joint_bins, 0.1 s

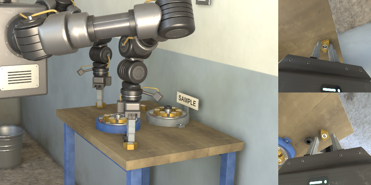R joints 107 40 -124 138 -65 -8 28, 368 -277 45, 0 0 -100, -45 -89 1, 41. L joints 103 27 -125 102 -60 5 -54, 520 229 24, 0 0 -100, 61 79 1, 25. Torso joints 676. Base. Camera -367 -1484 500, 52 83 -22, 85 -53 3

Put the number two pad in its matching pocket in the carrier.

128 129 128 128 128 128 127 96 132 122 131 130 126 132 121 45 128 128 128 128
